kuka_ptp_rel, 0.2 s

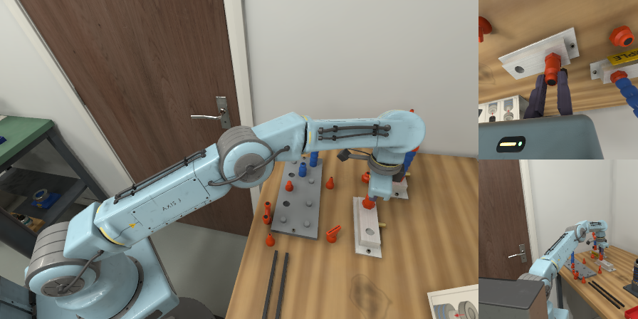R joints 15 68 -17 35 -13 93 7, 734 -241 96, 0 -2 -100, 86 51 -1, 18. Torso joints 585. Camera 263 -406 633, 35 64 -69, 81 -57 -12

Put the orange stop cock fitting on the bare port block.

PTP_REL {A1 -0.17, A2 0.72, A3 -1.40, A4 -1.62, A5 0.32, A6 1.41, A7 5.78}
GRIP(0.0)
